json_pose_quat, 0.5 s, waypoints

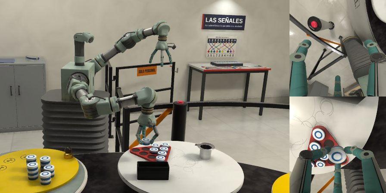R 455 -546 199, -1 0 -100, -95 31 1, 40, tips 0 -29 146, 23 14 146, -24 14 146. L 561 102 500, 0 0 -100, 0 -100 0, 142, tips 0 82 147, 71 -41 147, -71 -41 147. Base. Camera 395 -2067 837, 3 97 -26, 100 -2 4
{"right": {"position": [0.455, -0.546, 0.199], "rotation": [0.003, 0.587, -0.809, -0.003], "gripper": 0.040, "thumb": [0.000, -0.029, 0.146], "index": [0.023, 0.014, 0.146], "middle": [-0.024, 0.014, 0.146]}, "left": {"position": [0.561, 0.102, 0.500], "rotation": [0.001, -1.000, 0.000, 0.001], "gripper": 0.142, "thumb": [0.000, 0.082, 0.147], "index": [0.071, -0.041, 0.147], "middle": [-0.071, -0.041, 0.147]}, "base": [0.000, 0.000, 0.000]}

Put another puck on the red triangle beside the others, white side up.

{"right": {"position": [0.492, -0.528, 0.150], "rotation": [0.000, 0.627, -0.779, 0.003], "gripper": 0.025, "thumb": [0.000, -0.018, 0.143], "index": [0.010, 0.006, 0.140], "middle": [-0.010, 0.006, 0.140]}, "left": {"position": [0.560, 0.101, 0.501], "rotation": [0.001, -1.000, 0.000, 0.000]}, "base": [0.000, 0.000, 0.001]}
